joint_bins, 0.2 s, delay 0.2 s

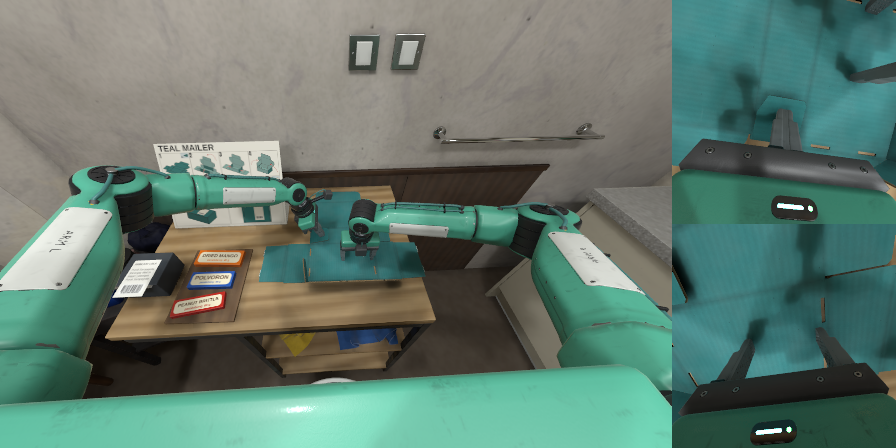R joints 70 31 -93 101 66 -79 74, 548 -98 15, 7 0 -100, -2 -100 0, 85. L joints 86 20 -113 77 107 -47 -42, 648 22 26, -1 -37 -93, -100 1 0, 0. Torso joints 656. Base. Camera 131 -5 645, 67 -4 -74, -5 -100 0

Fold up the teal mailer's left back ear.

128 128 128 128 128 128 128 197 141 126 121 134 121 113 141 0 128 128 128 128
